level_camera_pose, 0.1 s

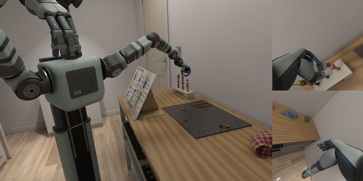R -148 15 372, 0 100 0, 70 0 -71, 81, tips 13 -10 103, 18 89 104, 3 90 105, -11 90 102. L 352 314 1331, 4 100 -4, -90 1 -44, 8, tips 15 -25 90, 15 -52 92, 5 -37 55, -9 -35 49. Base. Camera 482, -3 28 96, 100 9 0
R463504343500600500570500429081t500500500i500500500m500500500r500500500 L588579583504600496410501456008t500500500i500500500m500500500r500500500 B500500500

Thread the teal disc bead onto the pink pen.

L588579582502600494410499456000t500496498i501504498
